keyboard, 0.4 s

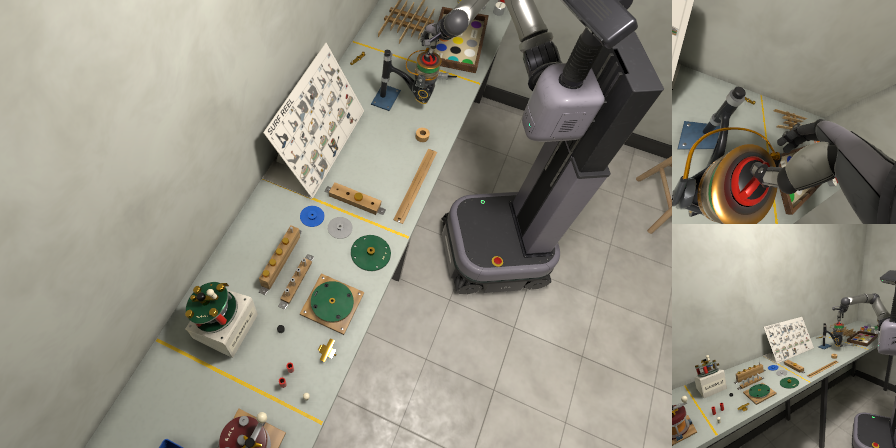R 306 1252 1379, -1 100 0, -32 0 95, 41, tips 29 16 103, 20 69 105, 5 69 105, -8 34 56. Base. Camera 1515, 0 87 50, 100 0 0

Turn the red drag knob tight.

> a19 s12 thumb -9 -4 0
